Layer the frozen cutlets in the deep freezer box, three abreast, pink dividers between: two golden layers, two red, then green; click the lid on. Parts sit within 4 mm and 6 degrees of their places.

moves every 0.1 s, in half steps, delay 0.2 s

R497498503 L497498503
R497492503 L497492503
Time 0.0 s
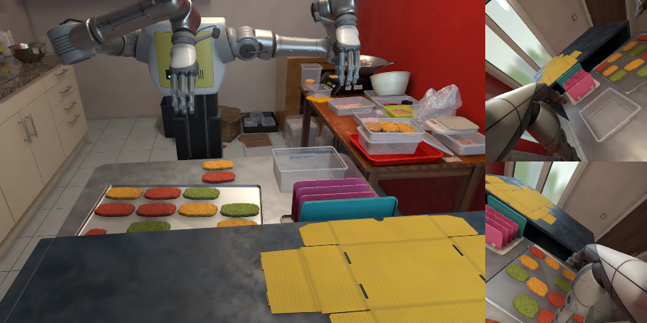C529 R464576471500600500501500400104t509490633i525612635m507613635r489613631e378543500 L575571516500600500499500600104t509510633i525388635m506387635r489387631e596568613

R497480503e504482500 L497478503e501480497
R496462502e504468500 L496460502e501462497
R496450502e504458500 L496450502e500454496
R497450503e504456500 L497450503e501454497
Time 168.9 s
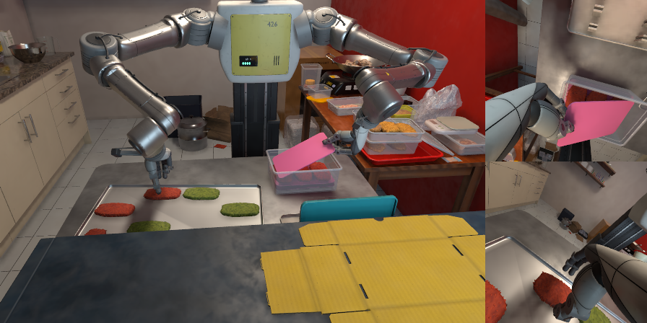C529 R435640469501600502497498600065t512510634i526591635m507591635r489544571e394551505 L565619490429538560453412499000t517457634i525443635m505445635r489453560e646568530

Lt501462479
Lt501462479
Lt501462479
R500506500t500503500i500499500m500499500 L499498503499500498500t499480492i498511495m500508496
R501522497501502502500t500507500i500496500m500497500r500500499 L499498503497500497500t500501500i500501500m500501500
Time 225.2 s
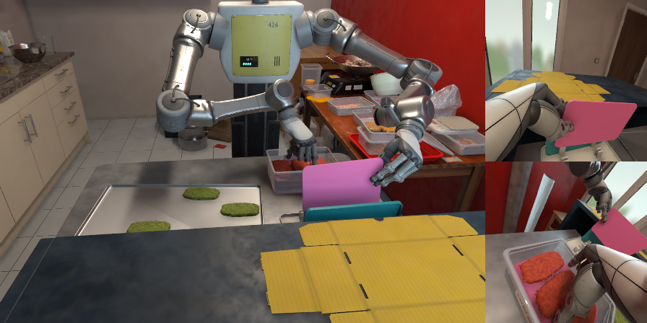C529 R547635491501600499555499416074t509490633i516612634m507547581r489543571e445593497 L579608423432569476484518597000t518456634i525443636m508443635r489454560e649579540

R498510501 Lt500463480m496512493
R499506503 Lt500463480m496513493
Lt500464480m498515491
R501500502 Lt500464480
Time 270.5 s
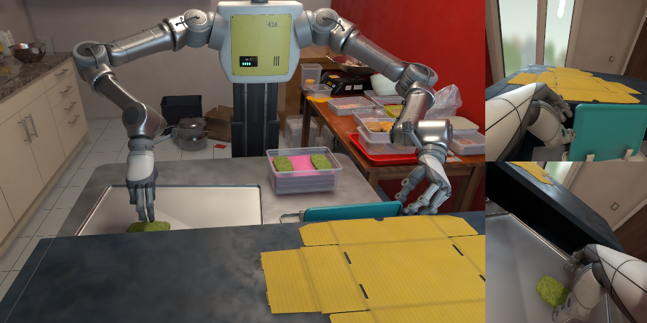C529 R437635429501600498505498400077t511504634i525597636m507598635r489543571e380561523 L593620410434569471474516595022t515468635i526430635m507430635r489456571e644582534

R498514501 Lm500499500
hold
hold
R501498502
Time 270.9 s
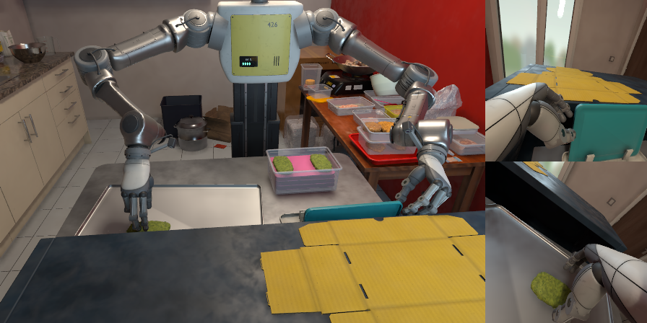C529 R435639428501600497502497400077t511504634i525597636m507598635r489543571e381564522 L593620410434569471474516595022t515468635i526430635m507430635r489456571e644582535

hold
hold
hold
R503498501
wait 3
R503514501t500502500i500499500m500497500
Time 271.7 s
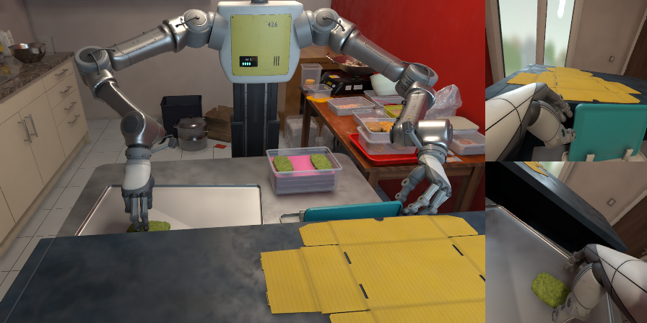C529 R436639428501600497502497400077t511504634i525597636m507598635r489543571e381564522 L593620410434569471474516595022t515468635i526430635m507430635r489456571e644582535

R504528500501500502500t501503500i500498500m500495500
R504534500t501503500m500495500
R503528501t501503500i500498500m500495500
R501524502500498500500t501504500i500498500m500495500
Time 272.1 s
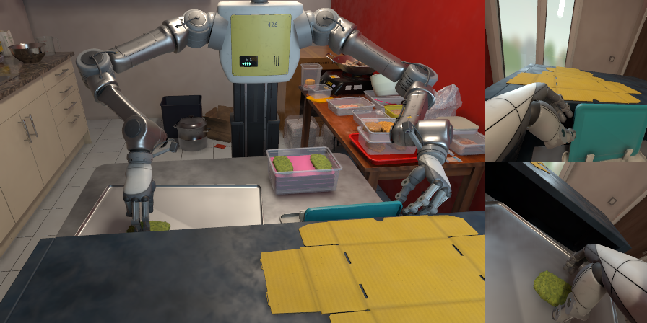C529 R436643427500600498502498400072t511506634i525596636m507594635r489543571e382566522 L593620410434569471474516595022t515468635i526430635m507430635r489456571e644582534

R501518502i500498500m500495500
R499512503t501504500i500498500m500495500
R499508503t501504500i500497500m500495500
Rt501504500m500495500
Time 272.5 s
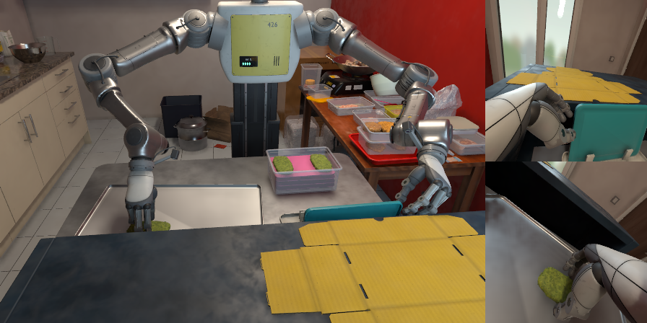C529 R436648427500600498503498400064t512510634i525593636m507588636r489543571e383570521 L593620410434569471474516595022t515468635i526430635m507430635r489456571e644582535

Rt500499500i500497500m500499500
Rt500499500i500497500
Ri500496500
Ri500496500
Ri500496500
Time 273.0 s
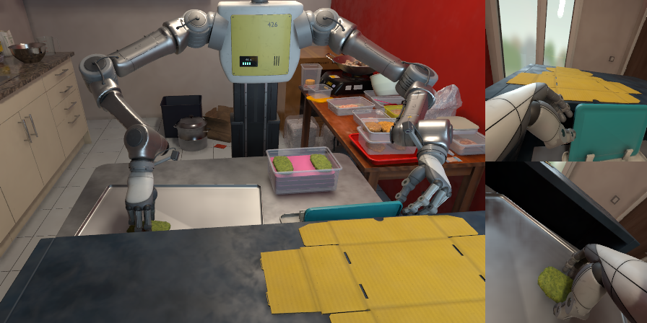C529 R436649427500600498503498400060t512511634i525589636m507585636r489543571e383571521 L593620410434569471474516595022t515468635i526430635m507430635r489456571e644582534

Ri500495500
Ri500495500
Rt500503500i500498499m500498499 Lm499500500
R500500504t501508500i500498499m500496499r500500498
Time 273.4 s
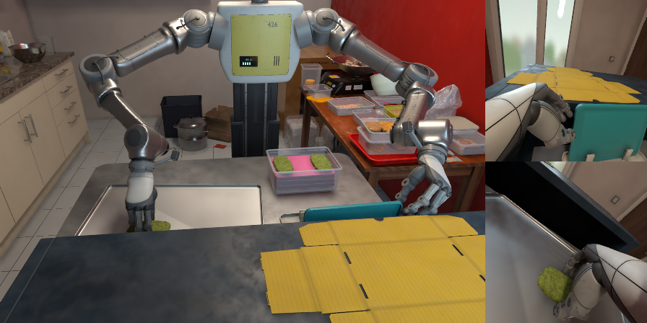C529 R436649427500600498503498400058t512510634i525584636m507585636r489543571e383571521 L593620410434569471474516595022t515468635i526430635m507430635r489456571e644582534

R500494504t501510499i500497499r500500497
R502478504t501509500r500500497
R503458503t500508500i500496500m499496500r500500497 Lm500499500
R510444507500496500500t500507500r500500497e493464494
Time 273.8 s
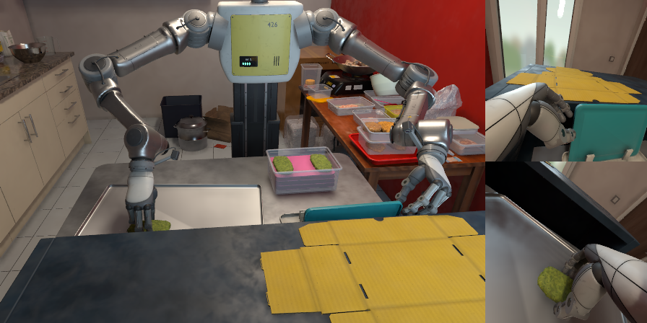C529 R436648428500600498503498400056t512512634i526584635m507584635r490543569e383570521 L593620410434569471474516595022t515468635i526430635m506431635r489456571e644582534

R517438512500492500500t500508499m500496499r500500497e491458495 Lm501499500
R526444519500488500500e492462497
R537454527500482500500t500508500r500501498
R549464535500476500500
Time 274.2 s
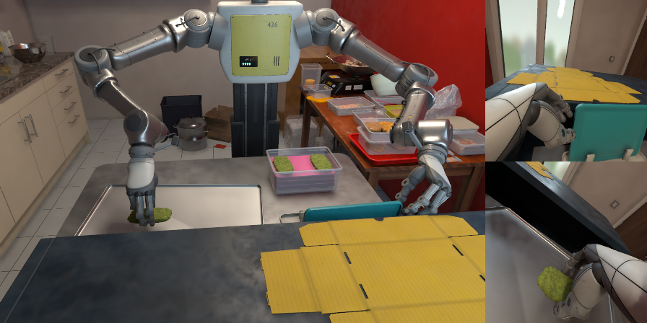C529 R439637429500600498506498400056t512512634i526584636m507584635r490543565e381564522 L593620410434569471474516595022t515468635i526430635m507431635r489456571e644582535

R561472542500470500500
R572480551502466499500t500508499r500501498
R579482556502462499500 Lm500499501
R583484556500462500500
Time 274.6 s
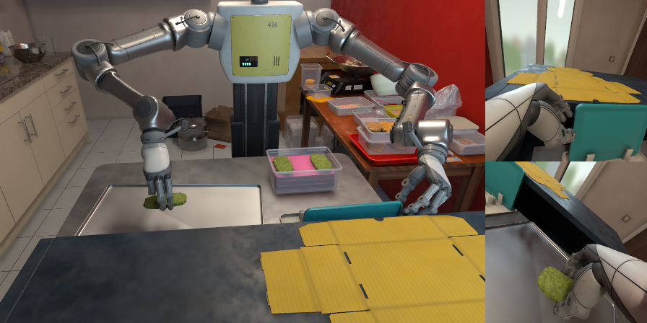C529 R450631436500600497525497403056t512512634i526584636m507584635r490544563e380559522 L593620410434569471474516595022t515468635i526430635m507431635r489456571e644582535

R583484556500462500500e515492480
R583484556502460499500e516488477 Lm500499500
R583482556502460499500e521488473
R582484559502460499500e522490472
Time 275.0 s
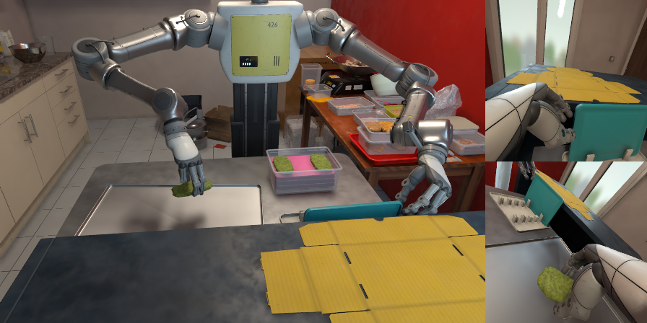C529 R465628446500600497547498412056t512512634i526584636m507584635r489545562e381558520 L593620410434569471474516595022t515468635i526430635m507430636r489456571e644582534

R581482557501460497500e529488467
R581486557502462499500
R583486556502462499500
R584486554500460500500
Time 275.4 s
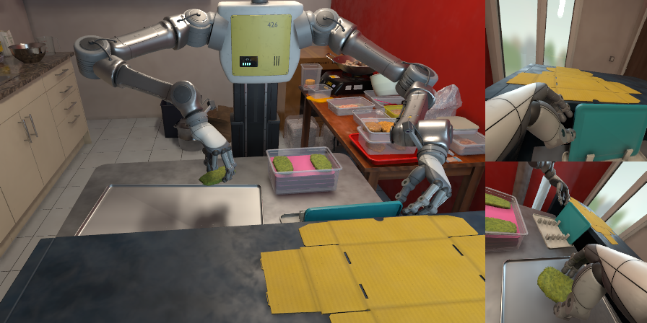C529 R482625458501600498570498429056t512512634i526584636m507584635r489545562e385555515 L593620410434569471474516595022t515468635i526430635m507430636r489456571e644582534

R583488552500460500500 Lm499500500
R586492553502462499500
R584496549502462499500
R586498548502462499500e568490451
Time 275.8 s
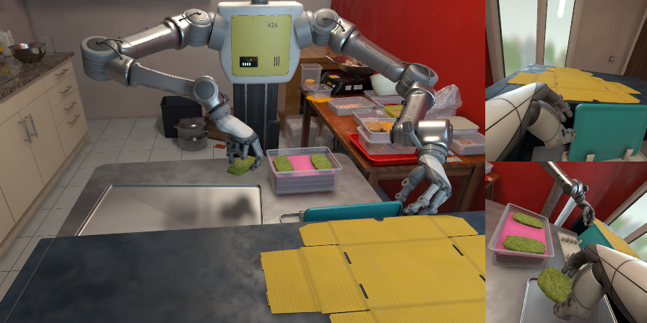C529 R502622470501600499589498454056t512512634i526584636m507584635r489545562e394554506 L593620410434569471474516595022t515468635i526430635m507430636r489456571e644582534

R587500546499460498500e575490452 Lm500499499
R589502545499460498500e582490453
R586502544502462499500e587488455
R578502541502468499500e584486461
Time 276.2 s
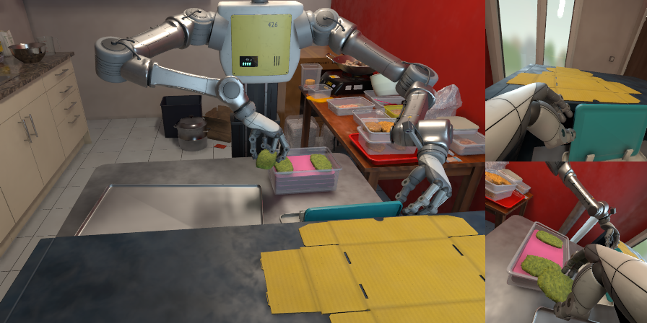C529 R520623480502600499598498481056t512512634i526584636m507584635r489545562e407553497 L593620410434569471474516595021t515468635i526430635m506431635r489456571e644582534

R567500535499472498500 Lm500498501
R550500528499478498500
R536500521500482500500
R521498512500490500500 Lm500498501
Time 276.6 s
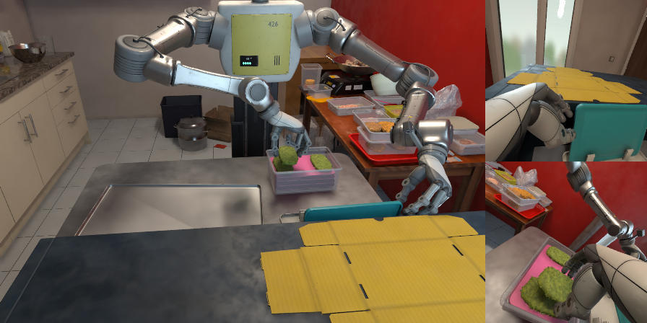C529 R536623487502600500600498504056t512512634i526584636m507584635r489545562e424551489 L594620410434569471474516595022t515468635i526430635m507431635r489456571e644582535

R510498508500494500500
hold
R499498503501500497500
hold
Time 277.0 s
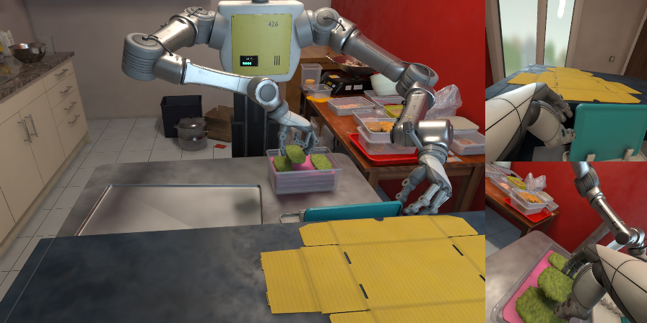C529 R541624489501600500599499512056t512512634i526584636m507584635r489545562e430549486 L594620410434569471474516595022t515468635i526430635m507430635r489456571e644582535

hold
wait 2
R496500502
R495500503
hold
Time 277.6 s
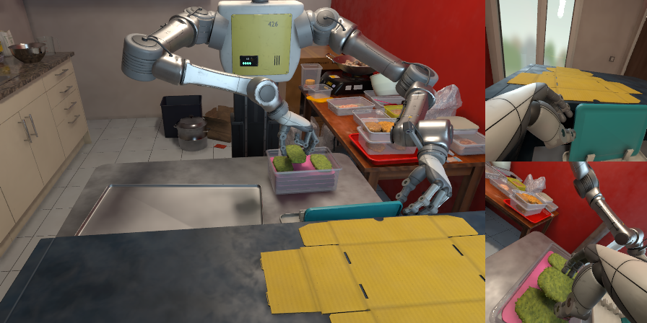C529 R541623489502600500599498511056t512512634i526584636m507584635r489545562e430550486 L594620410434569471474516595022t515468635i526430635m507430635r489456571e644582535

R496498502
hold
hold
R515508509 L486510498507500501500
R530516513 L475522494513498500500
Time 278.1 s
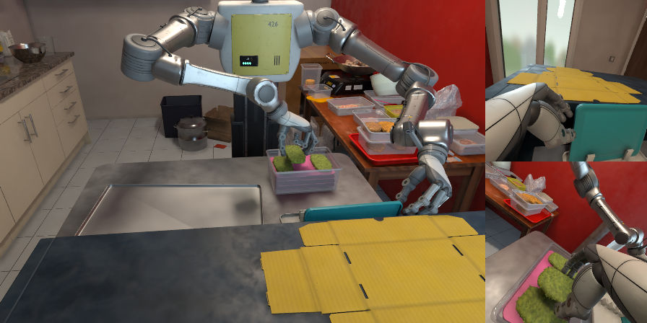C529 R540624489502600501599498511056t512512634i526584636m507584635r489545562e430550487 L594620410434569471474516595022t515468635i526430635m507430635r489456571e644582535

R534522511 L465536490519498502500m500498500
R524522504498498501500 L460548485521500503500m500497500
R511524499 L465536481519500502500
R503520501500500500500 L469526486516502501500m500490502
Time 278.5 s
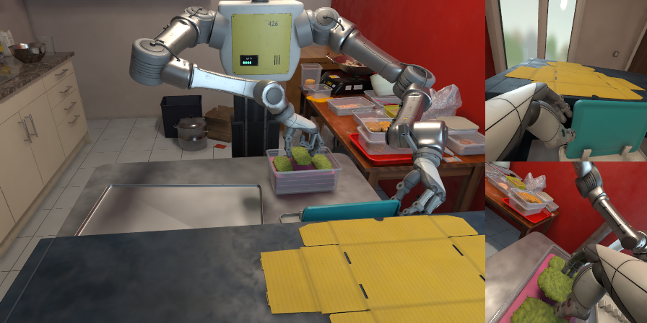C529 R546627492502600500599498511056t512512634i526584636m507584635r489545562e435553486 L590625410434570474471508595019t515468635i526430635m507435634r489456571e641583532

R498514501 L477518489m501486503
Lm501487503
Lm501487502
Ri499495499 Lm501487502
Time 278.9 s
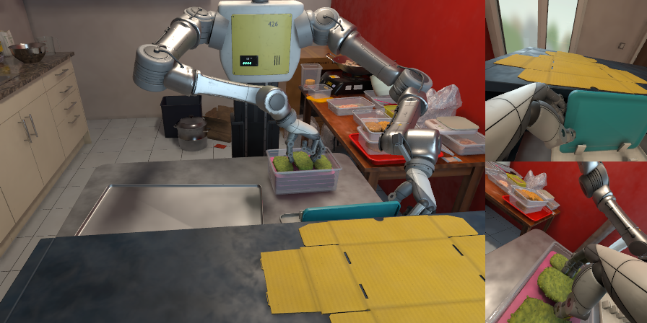C529 R547631492501600500599499512056t512512634i526584636m507584635r489545562e437557486 L586630408434571478470501595019t515468635i526431635m506436634r489456571e637584528

Rt501506500i499497499m500497499 Lt501497500i500502500m501497501
Rt500502500i500499500m500499500 L495490498500508500500t501494500i500505500m500503501
Rt500499500i500501500m500501500 L495490503497512499500t501494500i500505500m500504500
R498498501 L494490507497516497500t501494500i500505500m500505500
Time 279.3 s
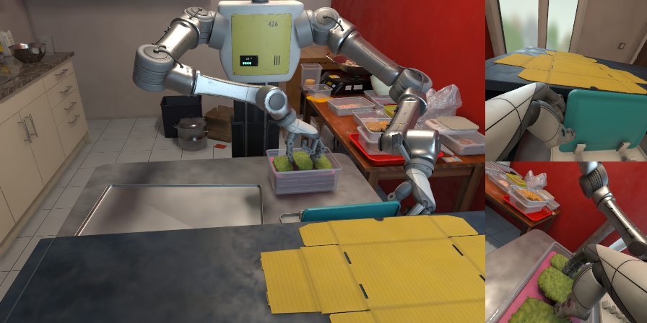C529 R547631492502600500599498512056t512511634i525584635m507584635r489545562e437557486 L586630408433571478470500595018t516467635i526432635m507433635r489456571e637585528

R496494502i500501500m500501500 L494490511495516498500t501495500i500505500m501505500
R497482503t500499500i500504500m500504500r500499502 L495492513495514498500t501495500i500506500m500505500
R495468504t500497500i500507500m500507500r500499505 L495496513495512498500t500499500i500506500m500500499
R487464501t500498500r500499506 L496496511i500506499m500499499
